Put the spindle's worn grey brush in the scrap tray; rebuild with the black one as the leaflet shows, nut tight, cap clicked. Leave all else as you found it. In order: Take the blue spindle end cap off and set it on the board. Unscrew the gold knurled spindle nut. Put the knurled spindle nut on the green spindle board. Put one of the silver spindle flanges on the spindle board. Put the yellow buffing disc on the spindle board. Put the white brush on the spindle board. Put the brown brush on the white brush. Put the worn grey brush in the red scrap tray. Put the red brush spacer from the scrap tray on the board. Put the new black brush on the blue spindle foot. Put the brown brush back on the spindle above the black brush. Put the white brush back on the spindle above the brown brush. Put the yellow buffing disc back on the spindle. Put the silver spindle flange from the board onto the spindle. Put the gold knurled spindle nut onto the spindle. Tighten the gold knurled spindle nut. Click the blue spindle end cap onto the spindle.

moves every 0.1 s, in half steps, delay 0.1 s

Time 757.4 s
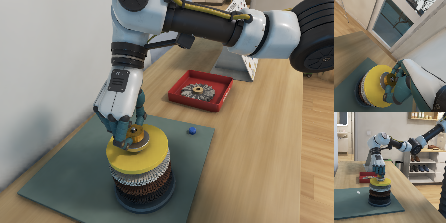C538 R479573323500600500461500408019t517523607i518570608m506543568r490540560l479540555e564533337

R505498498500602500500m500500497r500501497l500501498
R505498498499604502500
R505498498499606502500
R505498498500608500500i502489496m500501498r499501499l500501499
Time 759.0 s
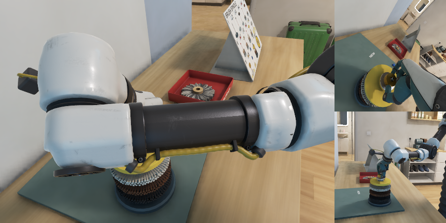C538 R480573323500600500534500594020t517523606i517570608m506545563r490543556l478541551e552531296

R504496500
hold
Rt500506498i501492497
Rt500502499i500497499
Rt500499500i500501500
R503496499500498500500t500496500i500503500
R503496499502490501500t498495501i500505500
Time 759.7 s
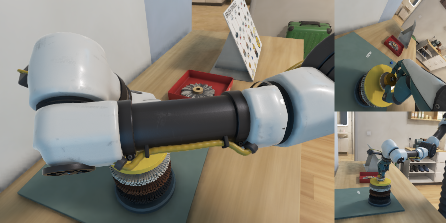C538 R480573323500600500539500592020t518522607i517570608m506545563r490543556l478541551e551530296

R503496499499458502500t498496500
R503498499499422502500t499499500i499504500m500499502r500499501l500499501
R502496501500400500500i499502500m500499505r500499502l500499504
R502496501502390501500m500498507r500498506l500499503
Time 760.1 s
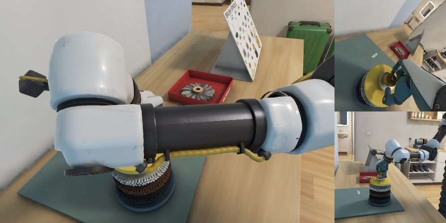C538 R480573323500600499511501599028t516517607i517575608m506545563r490543556l478541551e557537297

R502496501502384501500m500499507r500499504l501499506
R502498501500384500500m500500506r500499507
R500496500500382500500r500499505l501499504
R499496497499384502500r500499503l500500502
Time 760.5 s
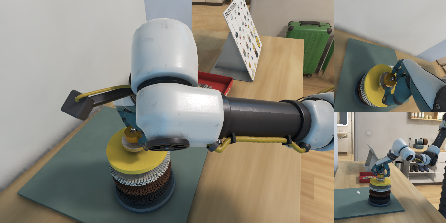C538 R480573324501600500436500577027t516518607i516576608m506543572r490541562l479540557e573549308

R499496497499386502500m500500501r500500502l500500501
R499496497497388501500
R500496496497390501500
R500496496498392499500
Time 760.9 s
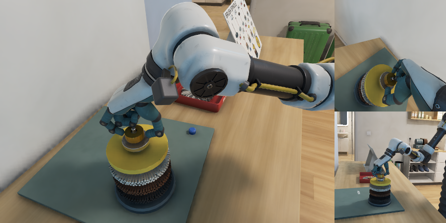C538 R480574324500600501400500505027t516518607i516576608m506543574r490540566l479539559e580549328

R501496498498396499500
R501494498496398498500
R501494498496398498500
R499496497498398499500
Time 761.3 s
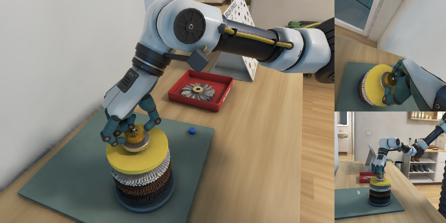C538 R480574323500600501424501436027t516518607i516576608m506543574r490540566l479539559e575540340

R499496497497400501500
R502494496497416501500
R503494495500434500500
R504496497502446501500
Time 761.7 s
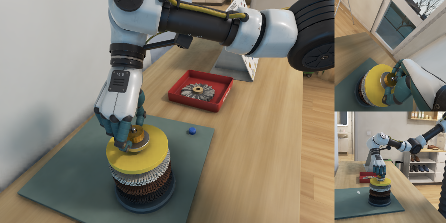C538 R479574323500600500482500402027t516518607i516576608m506543574r490540566l479539559e558529333

R504494497500448500500
R505494498500456500500
R506494496500474500500
hold
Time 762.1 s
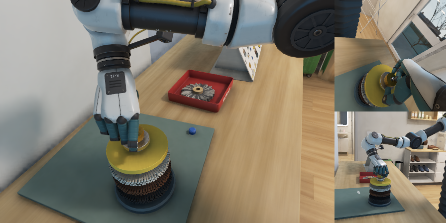C538 R479573323500600499519499402027t516518607i516576608m506543574r490540566l479539559e546517324

hold
hold
hold
Rt500503500i500496500
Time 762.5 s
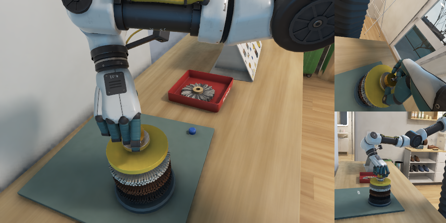C538 R479573323500600499522499403027t516518607i516576608m506543574r490540566l479539559e545516323

R504494497503502499500t501505500i501495500
Ri501495500
Ri500495500
Rt499497500i500495500
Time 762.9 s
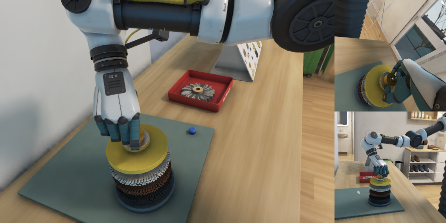C538 R479573323500600500521500402020t517522607i517571608m506543574r490540566l479539559e545516323

R505496498500504500500t499500499i500497499r500500499
R504496500500520500500t500505498i501494497m500500497r500500497l500500498
R504496502499540502500t501510497i502492496
R504496502501550503500t501508498i501493497m500500497r500500497l501500497
R504496502500552500500t501510497i501490496m500500497r500500497
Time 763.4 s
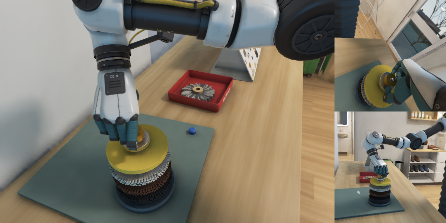C538 R479573323500600500508500400019t516522606i517569608m506543572r490540564l479539558e550522327

R504496502500562500500m500500497l501501498
R504496502500582500500i502489496m500500497r500500497l500500498
R504496500499596502500m500500497r500500497l500500498
R504496500499602502500
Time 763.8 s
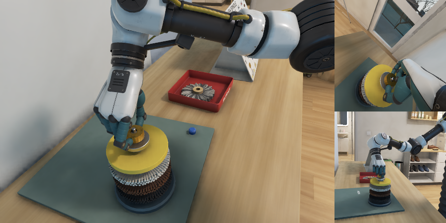C538 R479573323501600501463501407019t517523606i517570608m506543568r490540561l479540555e563533336

R504496500499602502500m500500497r500501497l500501498
R504496500499604502500
R505496498502606501500
R505496498502606501500m500501498r499501499l500501498
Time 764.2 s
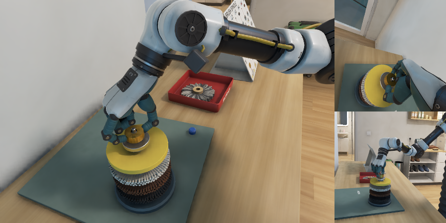C538 R479573324500600500410500456019t516523607i517570608m506544565r491541558l479541553e578542339

R504496500502612501500
R504496500502612501500
R505496498502616501500m500501499r500501499
R505496498502618501500
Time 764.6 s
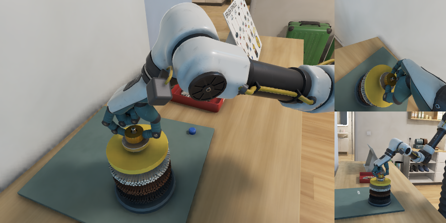C538 R480573324500600500405500530019t517523607i517570608m506545563r490542557l478542551e579551321

R505498498502620501500
R504496497503618499500
R504496497501616498500
R504496497500612500500
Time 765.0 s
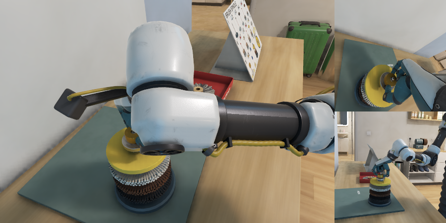C538 R480574323500600500460500592020t517523606i517570608m506545562r490543556l478542551e568547303

R504496497502608501500
R505496498502586501500
R504496500500550500500
hold
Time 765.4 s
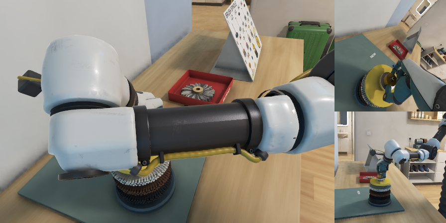C538 R480574323500600501532500595020t517523606i517570608m506545562r490543556l478542551e553532296

Rt502509498r500501500
R504496500
Rt501507498i501491496
Rt500503499i500496499
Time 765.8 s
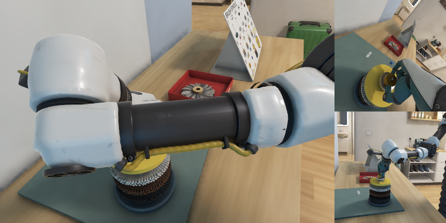C538 R480573323500600500539500592020t517522607i517569608m506545562r490543556l478542551e551530296

Rt499500500i500501500r500499500
R503496499500498500500t499497500i500503500
R503496499500496500500t498495500i500505499
R503496499500466500500t497495500i499506499m500499504r500499502l500499503
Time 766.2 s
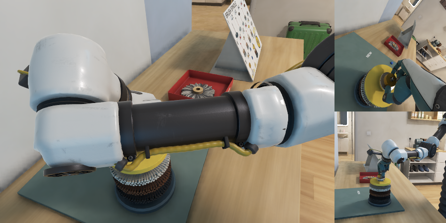C538 R480573323500600500538500592023t517520607i517572608m506545562r490542556l478542551e551530296

R503498499500428500500t499497500i499504500m500498507r500498506
R503498499500402500500t500500499m500499508l501498506
R502496501502390501500t501501499m500499507l500499504
R502496501501386503500m500500505r500500502l500500502
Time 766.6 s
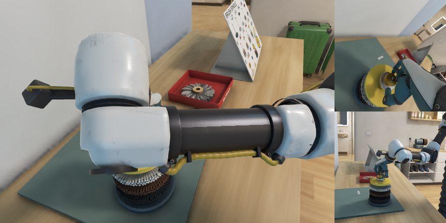C538 R480574323501600500486500599028t515517607i516576608m506544570r490540562l479540555e560540298

R502496501500384500500r500500502l500500502
R500496500500384500500r500500502
R498496499500384500500m500500501r500500502
R499496497499386502500r500500502l500500502
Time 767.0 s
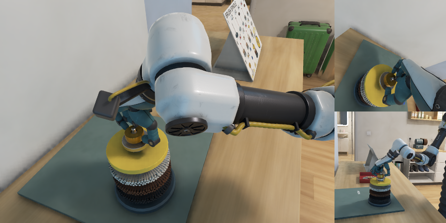C538 R480574324501600501417500556027t516518606i516576608m506543574r490540564l478539558e575550311

R500496496497388501500
R502496496498390499500l501500501
R499496497498392499500
R499496497498394499500
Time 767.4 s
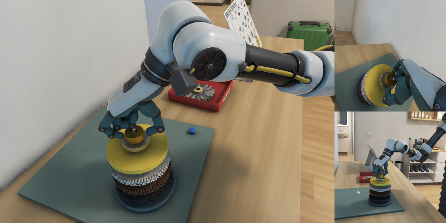C538 R480574324500600502402501480027t516518606i516576608m506543574r490540566l479539560e580547332

R499496497496398498500
R499494497496398498500
R501494498496398498500
R501494498498398499500
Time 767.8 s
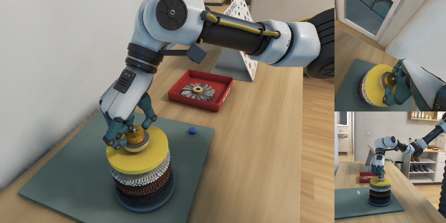C538 R479574323500600501441501419027t516518606i516576608m506543574r490540566l479539559e572538340

R502496496498412499500
R503494495500432500500
R504494497500444500500
R504494497500448500500
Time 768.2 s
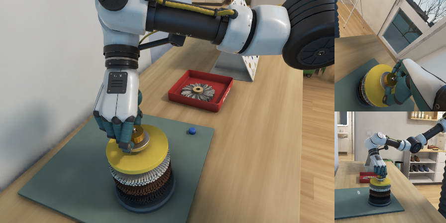C538 R479574323500600500495500400027t516518606i516576608m506543574r490540566l479539559e555527331

R504494497500452500500
R506494496500470500500
hold
hold
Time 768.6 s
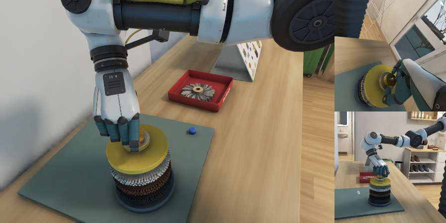C538 R479574323500600500522500402027t516518606i516576608m506543574r490540566l479539559e545515323

R504496500502500501500
hold
hold
Rt501504500i501495500
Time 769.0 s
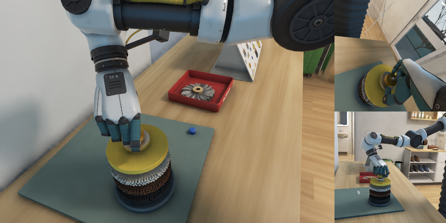C538 R479574323500600500522500403027t516518606i516576608m506543574r490540566l479539559e545515323

R504494497500502500500
Rt501504500i501495500
R505496498i500495500
Rt500497500i500499499
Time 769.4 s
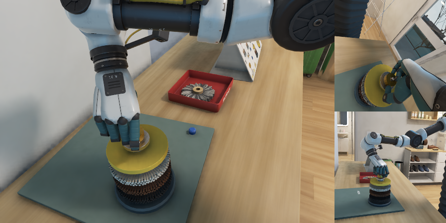C538 R479574323500600500521500402021t517521606i517571608m506543574r490540566l479539559e545515323

R505496498500504500500t499501499i500497498m500500499
R504496500500520500500t500505498i501494497m500500497r500500497l500500497
R504496500500540500500t500509498i501491497
R504496500502550501500t501507499m500500497r500500497
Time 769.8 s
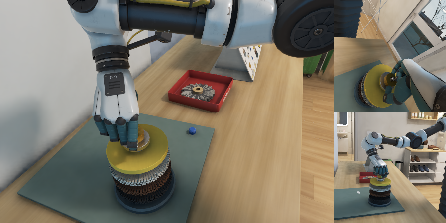C538 R479574323500600500512500401020t516522606i517570607m506543572r490540564l479539558e547518324

R504496500500552500500t502508498i502490497m500500497r500500497l501500498
R504496500499562502500m500500497l501501498
R504496500499582502500m500500497r500500497l501501498
R504496500500596500500m500500497r500500497l500500498
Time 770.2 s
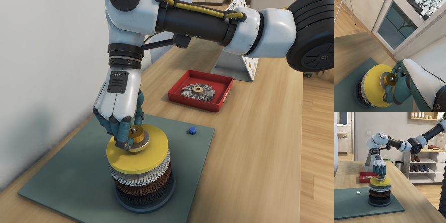C538 R479574323500600501471501404019t516523606i518570607m506543569r490540561l479540555e559530333

R507498499499600502500
R505498498499602502500m500500497r499501497l500500498
R506498496499604502500
R506498496499606502500
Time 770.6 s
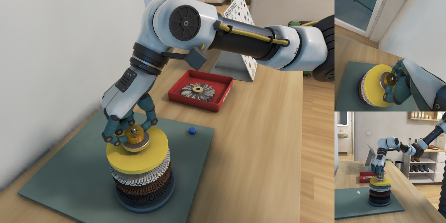C538 R479574324500600500415501447019t516523606i518570608m506544565r490541558l479540553e575540340

R504498495500610500500m500501498r500501499l500501499
R504498497500610500500
R504498497502614501500
R504498497502614501500m500501499r500502499l500501499
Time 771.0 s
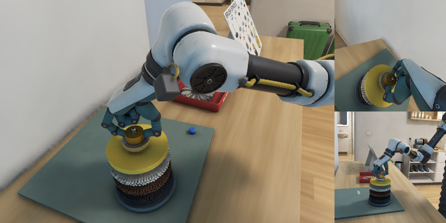C538 R480574324500600499402500522019t517523606i518570608m506544563r490541556l478541552e580549327

R504498495503616499500
R504498497503618499500
R502498496503618499500
R502498496503616499500
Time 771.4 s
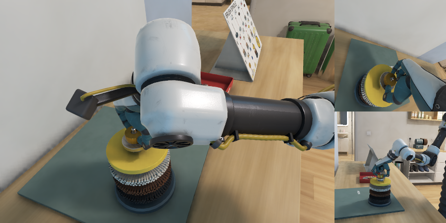C538 R480574324500600499450500586020t517523606i518570608m506545562r490543556l478542551e572549307

R502498496503614499500
R502498496501608498500
R504496497501588498500
R503496499501550498500
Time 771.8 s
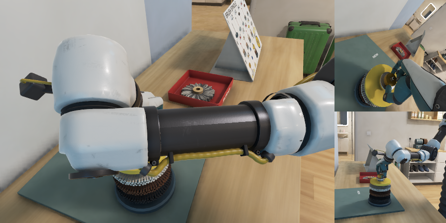C538 R480574323500600500525500597020t516523606i518570608m506545562r490543556l478542551e556536297

hold
hold
Rt502507498i501491497
Rt500503499i500496499
Rt500499500i500501500
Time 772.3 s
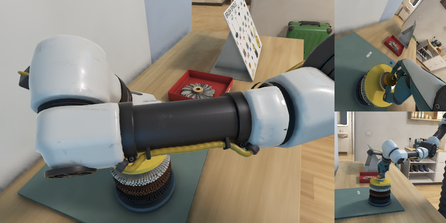C538 R480574323500600500538500592020t516523606i518570608m506545562r490543556l478542551e551530296

R503496499502492501500t500497500i500503500
R503496499500460500500t499495501i500505500
R503498499500422500500t498496500
R504498500500400500500t500498500i500503500m500500501r500499501l500500501
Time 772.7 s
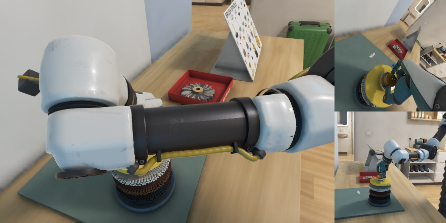C538 R480574323500600500520500598026t516519607i517574608m506545562r490543556l478542551e553533296

R504496500500388500500i499501500m500499505r500498504l500498504
R502494501500384500500i499501500m500498507l500499503
R500496500502384501500m500498507r500498506l500499504
R498496499500384500500m500500506r500500504
